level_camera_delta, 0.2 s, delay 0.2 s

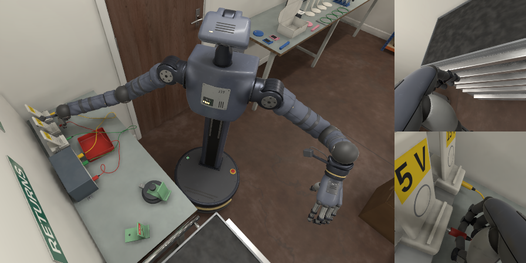R -753 1069 838, -15 98 -10, -59 -1 80, 0, tips 17 36 106, 19 56 107, 6 45 62, -10 44 55, -22 42 50. L 441 785 285, 0 100 0, 31 0 95, 96, tips 15 12 123, 21 -106 124, 4 -106 125, -13 -107 122, -28 -104 102. Base. Camera 1107, 3 79 61, 100 -4 0

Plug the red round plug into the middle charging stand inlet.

R497500498500502500500t505521487i504480484m500500500r500499500l500500500 L500500500 B500500500
